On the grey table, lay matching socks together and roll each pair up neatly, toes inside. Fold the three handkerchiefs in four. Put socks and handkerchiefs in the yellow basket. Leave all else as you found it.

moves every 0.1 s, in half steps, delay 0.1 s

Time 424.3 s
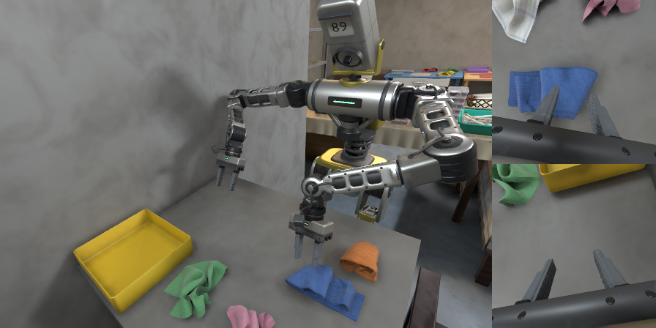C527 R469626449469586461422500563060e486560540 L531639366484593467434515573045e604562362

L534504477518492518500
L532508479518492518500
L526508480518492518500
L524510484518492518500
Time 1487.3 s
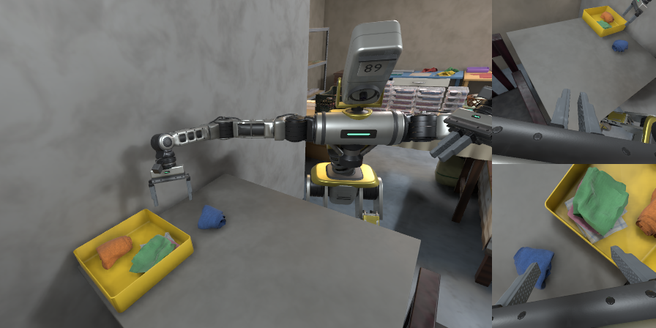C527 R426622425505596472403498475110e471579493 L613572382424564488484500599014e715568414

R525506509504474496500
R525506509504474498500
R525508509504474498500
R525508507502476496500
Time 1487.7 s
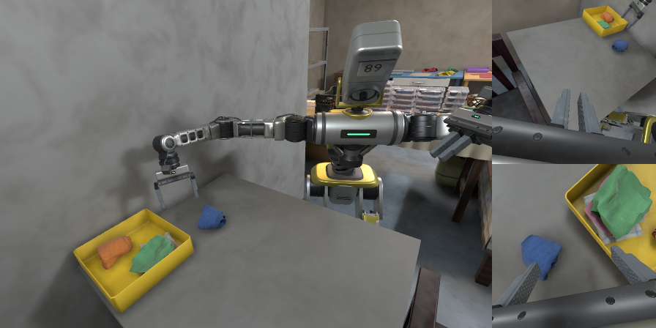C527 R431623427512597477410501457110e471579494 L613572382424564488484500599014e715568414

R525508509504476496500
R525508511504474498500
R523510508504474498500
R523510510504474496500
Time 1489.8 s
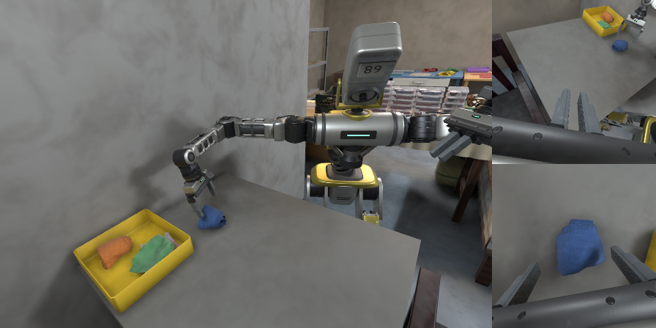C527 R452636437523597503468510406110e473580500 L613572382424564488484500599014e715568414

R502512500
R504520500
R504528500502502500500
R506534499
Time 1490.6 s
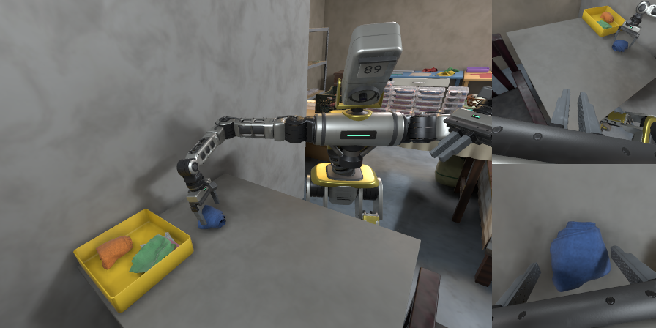C527 R454647437523597503467511406110e473580499 L613572382424564488484500599014e715568414

R504532498
R502524498
R502514498
R502506500
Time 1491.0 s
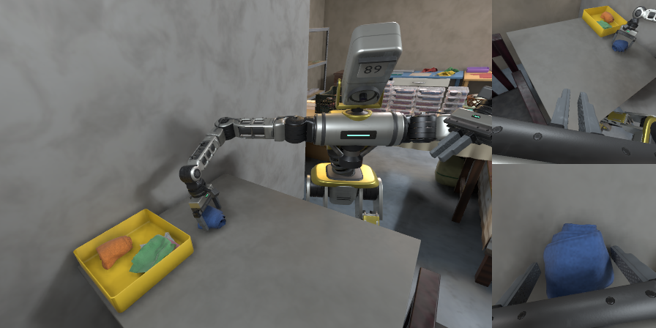C527 R455653436523597503467511406110e472580498 L613572382424564488484500599014e715568414

R500502500
hold
hold
hold
R500500500500500500497
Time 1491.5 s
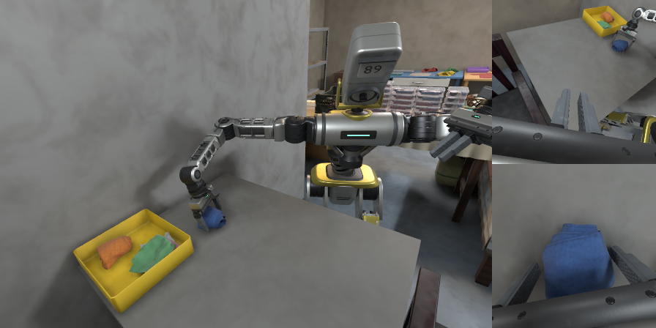C527 R455653436523597503467511406110e472580497 L613572382424564488484500599014e715568414

hold
R500500500500500500497
hold
R500500500500500500497
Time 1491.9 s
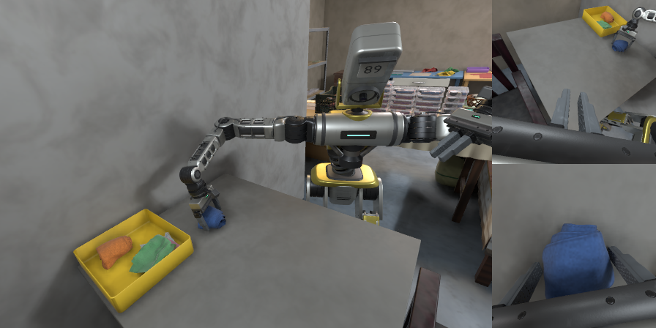C527 R455653436523597503467511406104e472580497 L613572382424564488484500599014e715568414

hold
R500500500500500500497
hold
R500500500500500500497
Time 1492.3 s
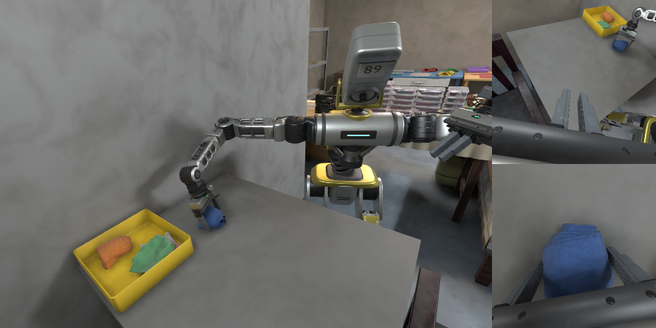C527 R455653436523597503467511406098e472580497 L613572382424564488484500599014e715568414

hold
R500500500500500500497
hold
R500500500500500500497
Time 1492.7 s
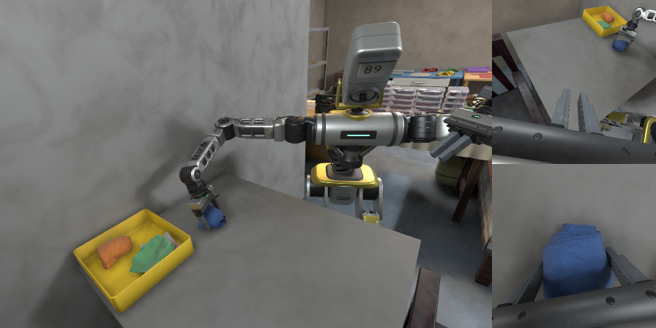C527 R455653436523597503467511406092e472580497 L613572382424564488484500599014e715568414

hold
R500500500500500500497
hold
R500500500500500500497
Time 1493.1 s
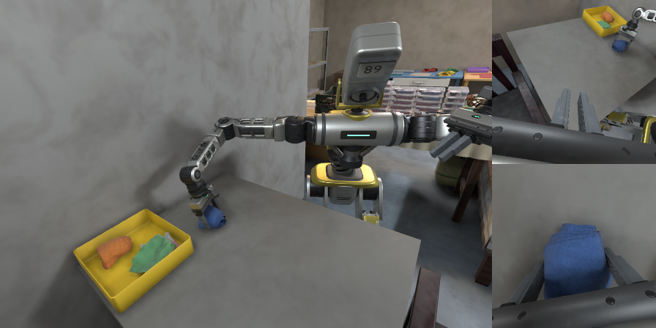C527 R455653436523597503467511406086e472580497 L613572382424564488484500599014e715568414

hold
R500500500500500500497
hold
R500500500500500500497
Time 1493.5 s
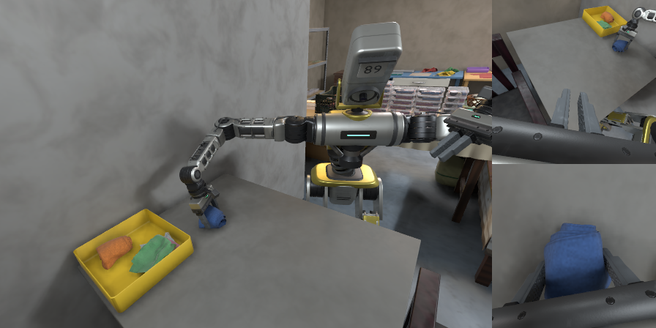C527 R455653436523597503467511406080e472580497 L613572382424564488484500599014e715568414

hold
R500500500500500500497
hold
R500500500500500500497
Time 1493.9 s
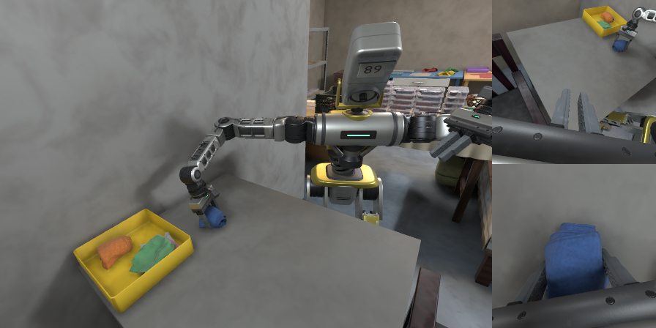C527 R455653436523597503467511406074e472580497 L613572382424564488484500599014e715568414

hold
R500500500500500500497
hold
R500500500500500500497
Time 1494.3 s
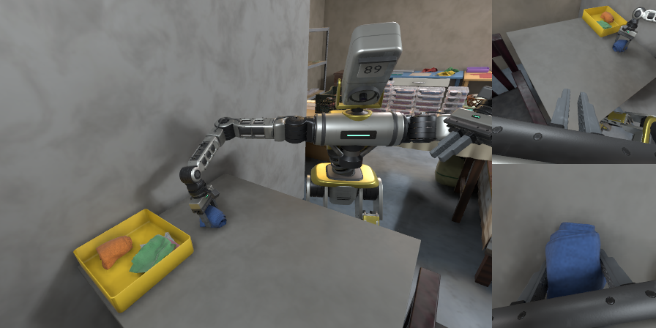C527 R455653436523597503467511406068e472580497 L613572382424564488484500599014e715568414

hold
R500500500500500500497
hold
R500500500500500500497
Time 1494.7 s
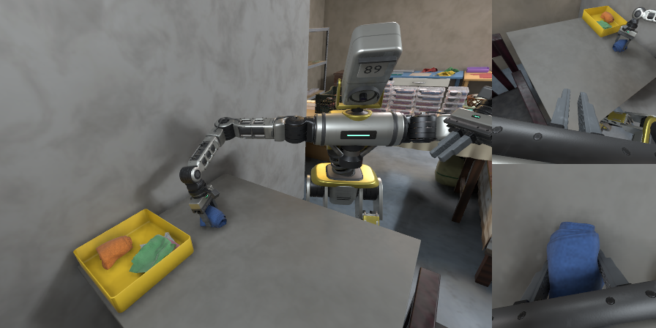C527 R455653436523597503467511406062e472580497 L613572382424564488484500599014e715568414

hold
R500500500500500500497
hold
R500500500500500500497
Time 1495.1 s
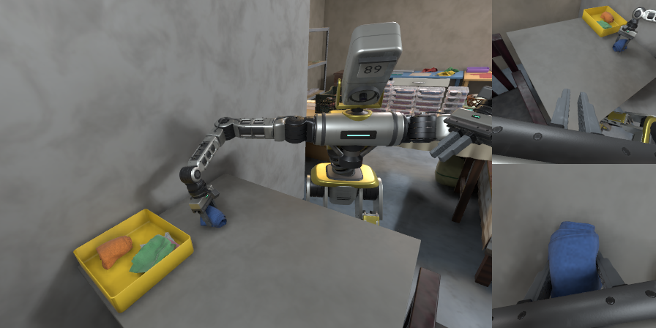C527 R455653436523597503467511406056e472580497 L613572382424564488484500599014e715568414

hold
R500500500500500500497
hold
R500500500500500500497
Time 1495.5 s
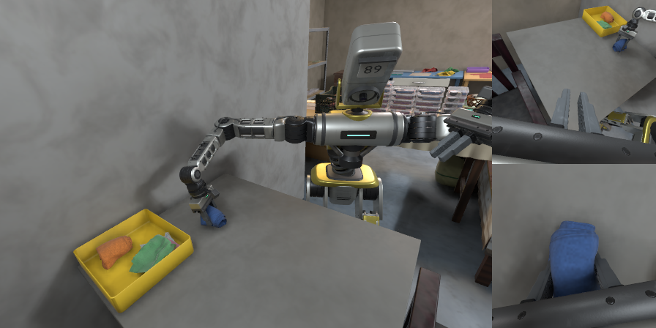C527 R455653436523597503467511406051e472580497 L613572382424564488484500599014e715568414

hold
R500500500500500500497
hold
R500500500500500500497
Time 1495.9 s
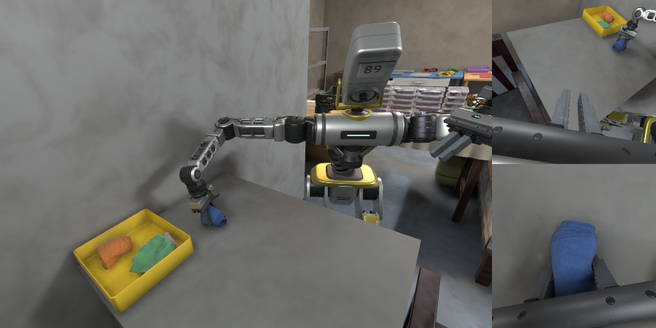C527 R455653436523597503467511406045e472580497 L613572382424564488484500599014e715568414

hold
R500500500500500500497
hold
R500500500500500500497
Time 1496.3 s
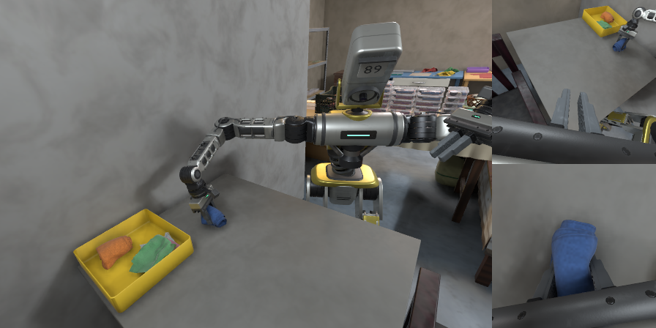C527 R455653436523597503467511406040e472580497 L613572382424564488484500599014e715568414

hold
R500502500500500500497
hold
R500500500500500500497
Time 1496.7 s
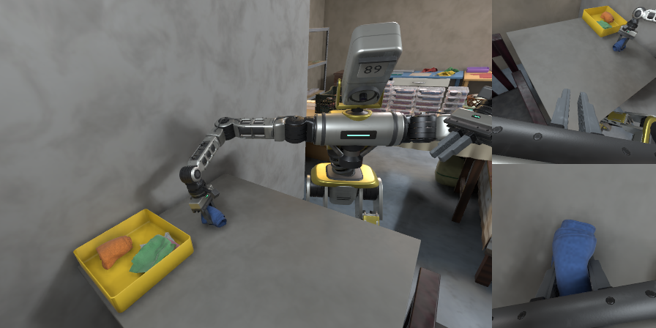C527 R455653436523597503467511406034e472580497 L613572382424564488484500599014e715568414

hold
R500500500500500500497
hold
R500502500500500500497
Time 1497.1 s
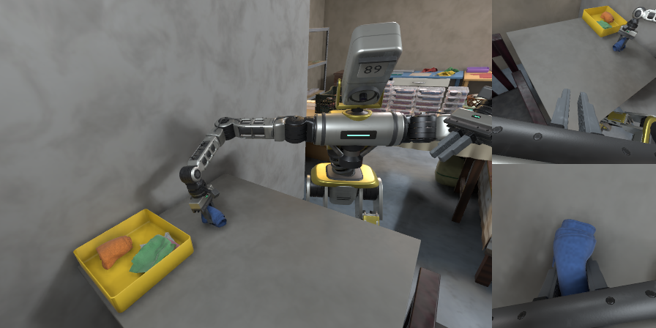C527 R455653436523597503467511406030e472580497 L613572382424564488484500599014e715568414

hold
R500502500500500500497
hold
R500500500500500500497
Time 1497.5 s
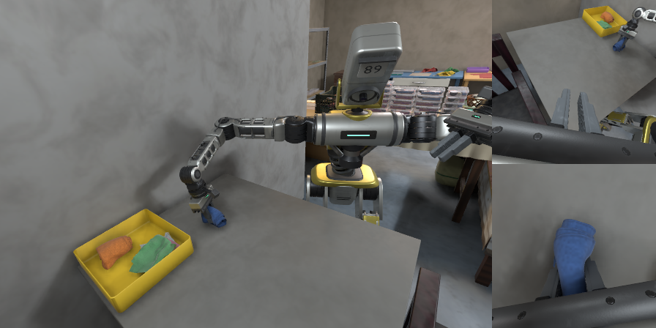C527 R455653436523597503467510406024e472580497 L613572382424564488484500599014e715568414

hold
R500500500500500500497
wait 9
R500498500
R500494500
R500488500
R500484500
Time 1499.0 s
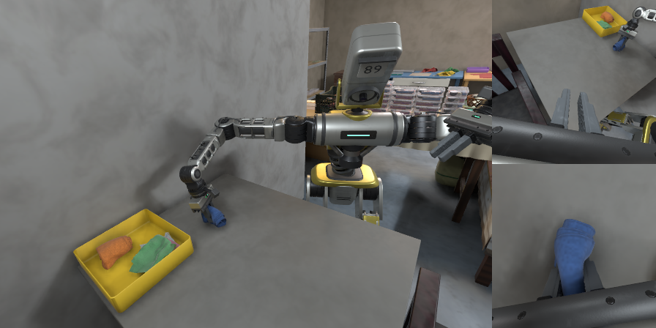C527 R455653436523597503467510406023e472580498 L613572382424564488484500599014e715568414

R500480500498502500497
R498478500
R498480500
R498480498500500502500
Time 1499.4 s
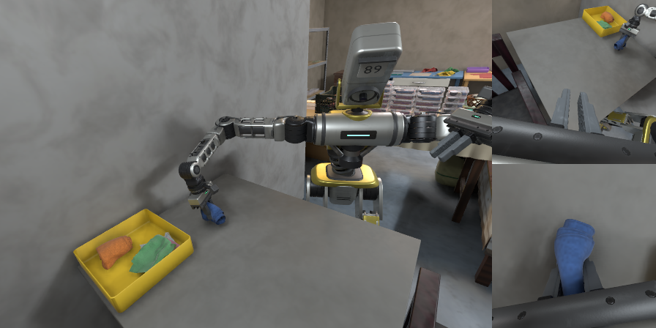C527 R455649436523597502466509406022e473580499 L613572382424564488484500599014e715568414

R498480498498502502500
R498480498
R496480500498504498500
R496480498498506498500
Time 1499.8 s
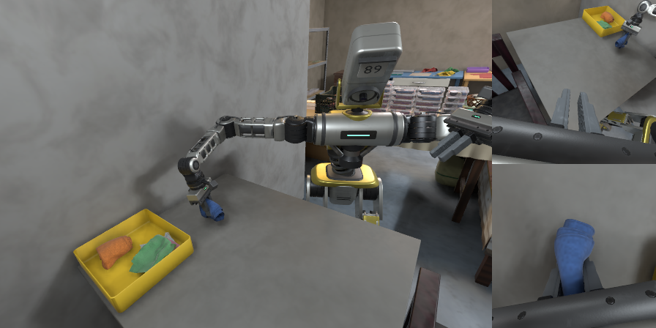C527 R454644436522598500465508407022e473580500 L613572382424564488484500599014e715568414

R496480498498506500500
R496480500
R494480499498504500500
R494480497498506500500
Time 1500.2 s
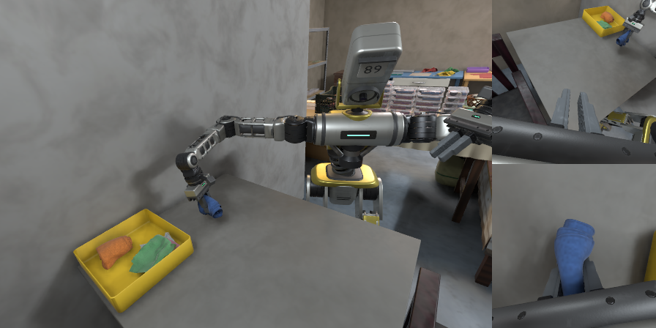C527 R454640435523597498463507408022e473580501 L613572382424564488484500599014e715568414

R494480497498506500500
R494482497498504500500
R494486499
R496492500500502500500
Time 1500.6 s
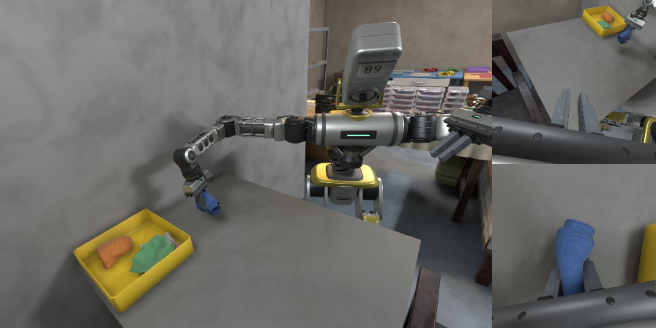C527 R452636435523597496459506409022e473580501 L613572382424564488484500599014e715568414

hold
hold
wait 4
R496496500498504500500
R492492497498508502500
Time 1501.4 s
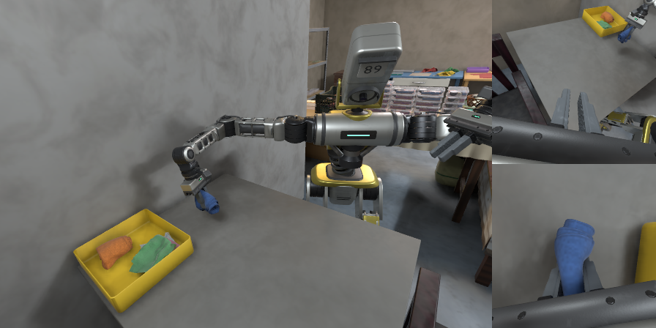C527 R452635435523597496459506409022e473580501 L613572382424564488484500599014e715568414

R484486496498516502500
R478482494496522502500
R475480493496524502500
R473480493496524502500
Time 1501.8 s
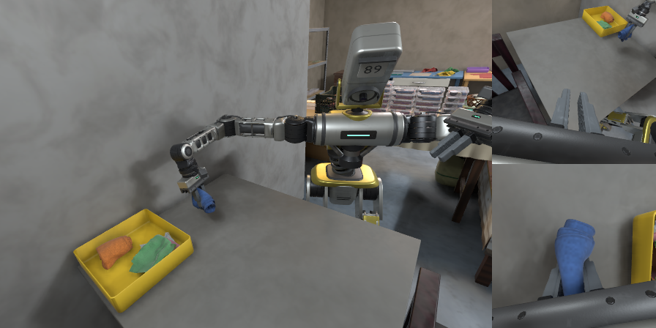C527 R449632434521597491449503414022e473579501 L613572382424564488484500599014e715568414

R473480493496524502500
R473482493496524502500
R473482493496524502500
R475484493496524504500
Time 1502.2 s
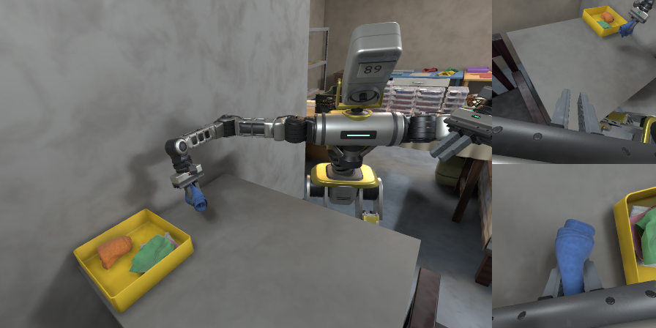C527 R443628433518597485435500424021e473579501 L613572382424564488484500599014e715568414

R474486495496524504500
R472486495496524502500
R471488493496524502500
R473490493496524502500
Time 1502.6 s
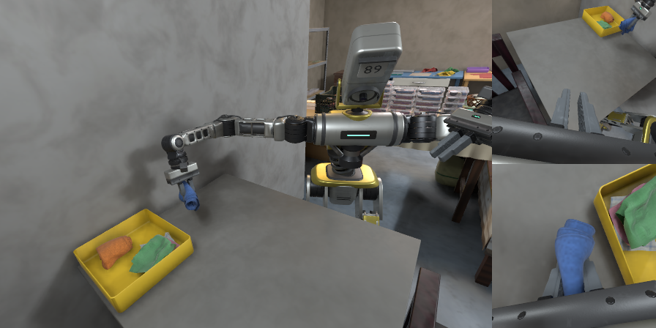C527 R438625432514597480424497435021e473579500 L613572382424564488484500599014e715568414

R472494495498524504500
R472496495498524504500
R472496495497524506500
R470496495497524506500
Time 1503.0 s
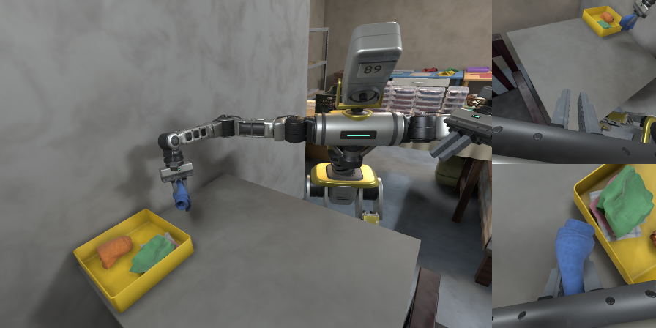C527 R431623430507597475413494452021e473579499 L613572382424564488484500599014e715568414

R470496495499524508500
R471498493499524508500
R470498495499524508500
R468498495499524508500
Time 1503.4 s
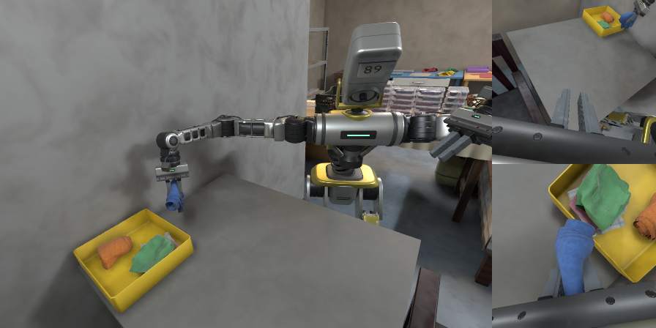C527 R425622429498596474406489468021e472579498 L613572382424564488484500599014e715568414

R468498495499522506500
R468498495499522506500
R468498495499524508500
R468498495499524508500
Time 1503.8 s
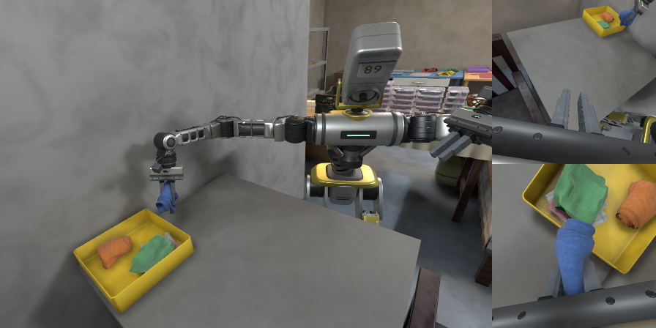C527 R418622428489596474403484484021e472579496 L613572382424564488484500599014e715568414

R470498495499524508500
R470498497499524508500
R468498497501524508497
R468498495499524508500
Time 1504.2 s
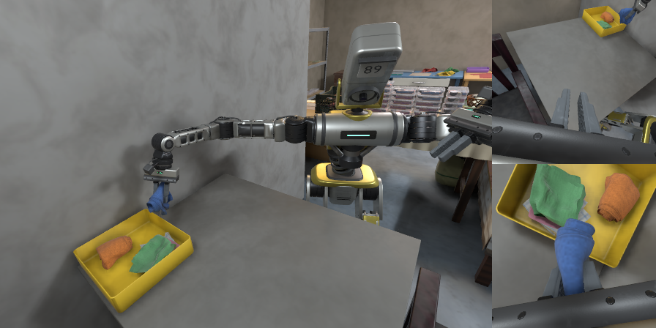C527 R411622427479595477402478502021e471579493 L613572382424564488484500599014e715568414

R470500495499524508500
R470498497499522508500
R470498497499522508500
R472500497499524508500
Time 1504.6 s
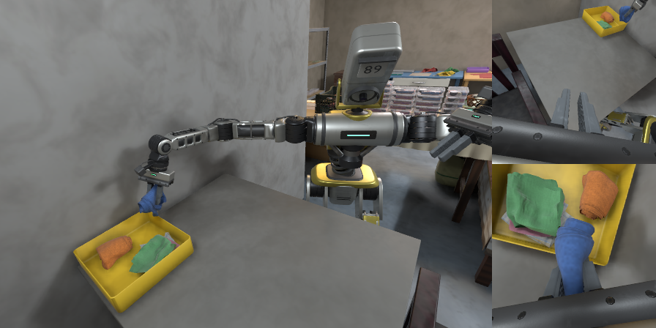C527 R405621426470593481405473518020e470580489 L613572382424564488484500599014e715568414

R474500497501524508500
R472500499501522508500
R472504497505520511500
R474508499509520513500
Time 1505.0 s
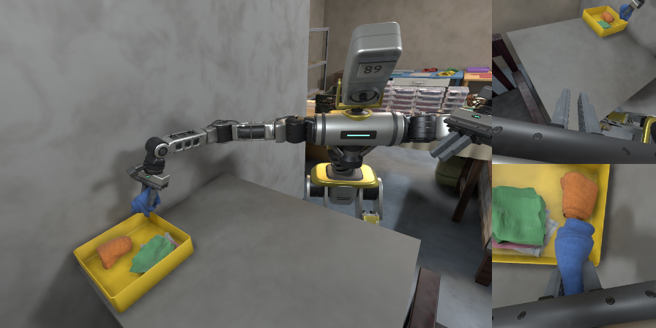C527 R399621426462592487411468534020e470580484 L613572382424564488484500599014e715568414

R476512498509520513500
R476516500509520513500
R476520500509520513500e499500468
R476522500509518513500
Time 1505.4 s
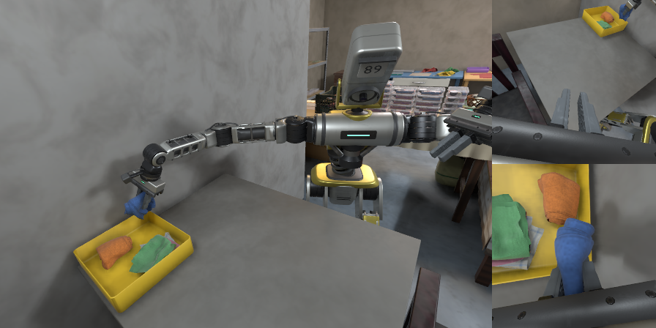C527 R394623425454589497419459543020e469581478 L613572382424564488484500599014e715568414

R476524500509518513500
R478526500509518513500
R484518498507514509500
R490510499503510506500
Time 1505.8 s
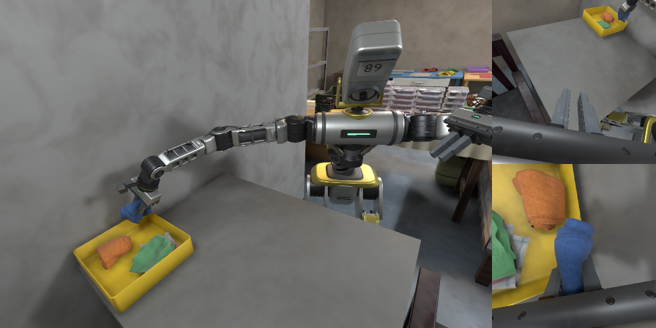C527 R388629425446583512431448551020e470583470 L613572382424564488483500599014e715568414

hold
hold
hold
hold
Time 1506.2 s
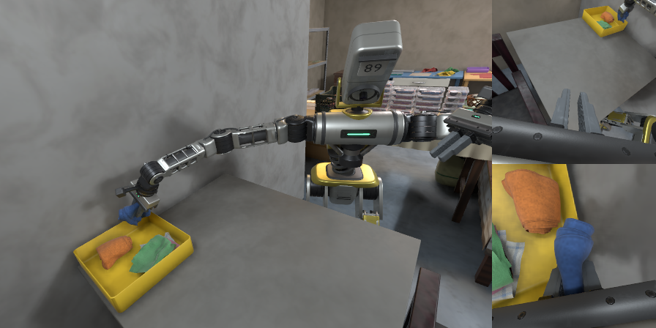C527 R387631425444581515435445552020e470583467 L613572382424564488484500599014e715568414

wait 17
R498502502
R498506504502500500500
R498508504
R498510504502502498500
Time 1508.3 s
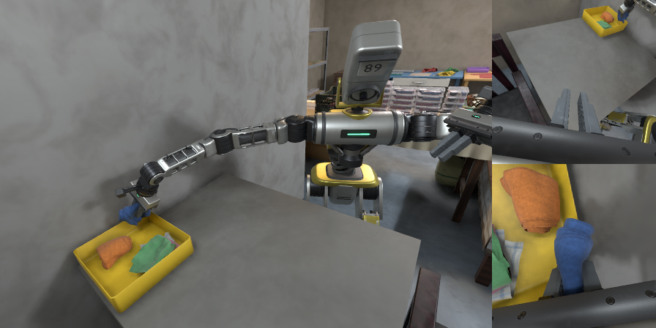C527 R387631426444581516435445552020e470584466 L613572382424564488484500599014e715568414

R496510504
R498510504
R498510504
R498510504
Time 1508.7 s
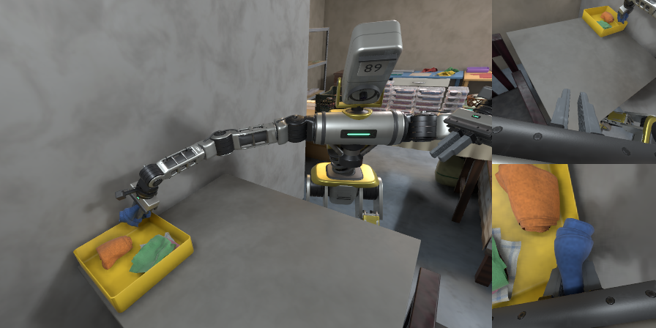C527 R386634427445582517435445552020e470584465 L613572382424564488484500599014e715568414

R498512504
R498512504502502498500
R498510504
R498510500
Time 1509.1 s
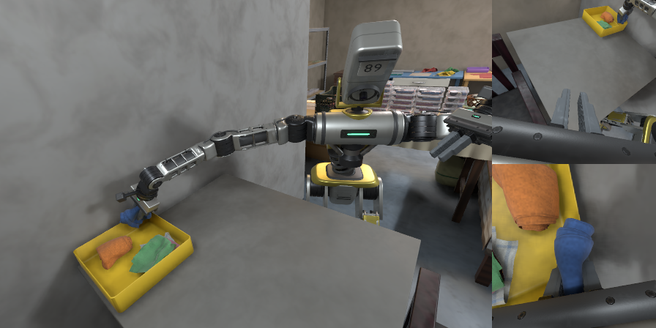C527 R386636427445582518434445552020e470585464 L613572382424564488484500599014e715568414

R498510502
R498512502
R500512502502502498500
R500512500
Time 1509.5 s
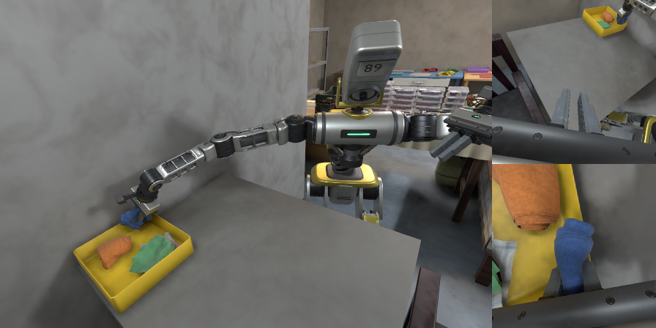C527 R385638428446582518434445552020e471586463 L613572382424564488484500599014e715568414

R500510500
R500510502
R498512502
R498512500
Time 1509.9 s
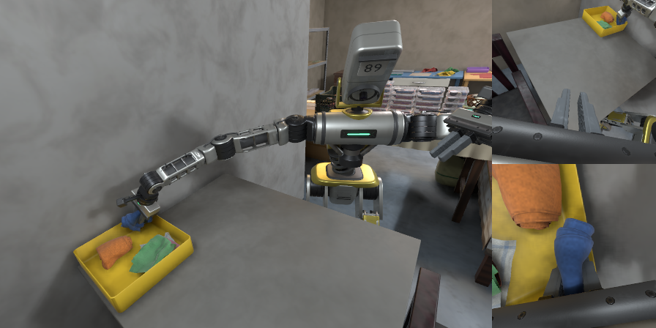C527 R385641428447582519434445552020e471587461 L613572382424564488484500599014e715568414

R500512498
R500510500502502500500
R500510502
R500512500
